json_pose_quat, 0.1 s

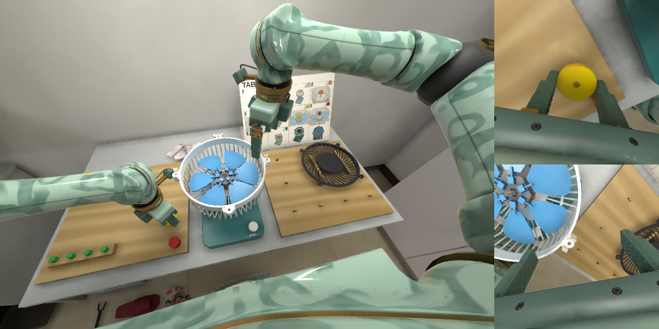R 436 -133 1067, 1 1 -100, 77 -64 0, 110. L 373 184 853, 0 0 -100, -74 -67 0, 48. Base. Camera 139 -17 1365, 59 -13 -79, -22 -98 0
{"right": {"position": [0.436, -0.133, 1.067], "rotation": [0.002, -0.905, -0.426, -0.006], "gripper": 0.110}, "left": {"position": [0.373, 0.184, 0.853], "rotation": [0.001, 0.915, -0.403, 0.002], "gripper": 0.048}, "base": [0.000, 0.000, 0.000]}

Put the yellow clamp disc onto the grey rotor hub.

{"right": {"position": [0.444, -0.194, 1.064], "rotation": [-0.002, -0.950, -0.313, -0.003]}, "left": {"position": [0.374, 0.184, 0.913], "rotation": [0.001, 0.917, -0.400, 0.000], "gripper": 0.038}}
